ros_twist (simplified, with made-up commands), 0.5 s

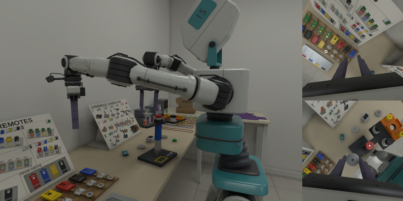R 363 84 263, 12 -13 -98, -85 -53 -4, 51. L 601 309 236, 0 -1 -100, 73 -68 0, 39. Base. Camera 13 863 429, 39 -91 -12, -92 -39 0

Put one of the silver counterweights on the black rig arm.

right_twist: {linear: {x: 0.000, y: 0.001, z: -0.025}, angular: {x: 0.00, y: 0.00, z: 0.00}}
right_gripper: {position: 0.041}
left_twist: {linear: {x: 0.000, y: 0.000, z: 0.000}, angular: {x: 0.00, y: 0.00, z: 0.00}}
left_gripper: {position: 0.039}
cmd_vel: {linear: {x: 0.000, y: 0.000}, angular: {z: 0.000}}
